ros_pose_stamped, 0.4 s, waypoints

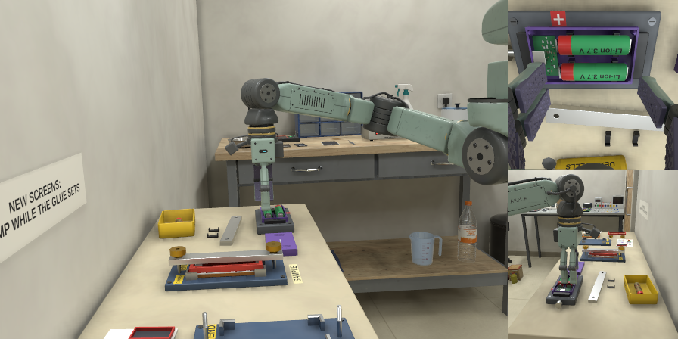R 698 -131 64, 0 0 -100, -13 99 0, 84. Base. Camera 596 900 314, 12 -98 -17, -99 -11 -4
pose: {position: {x: 0.6976, y: -0.1309, z: 0.0636}, orientation: {x: 0.065, y: -0.998, z: 0.000, w: 0.002}}
gripper: {position: 0.0839}
base: {forward: 0.0000, left: 0.0000, turn_left: 0.000}

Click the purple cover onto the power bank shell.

pose: {position: {x: 0.6877, y: -0.0948, z: 0.0785}, orientation: {x: 0.064, y: -0.998, z: -0.002, w: 0.000}}
gripper: {position: 0.1199}
base: {forward: -0.0002, left: 0.0004, turn_left: 0.000}
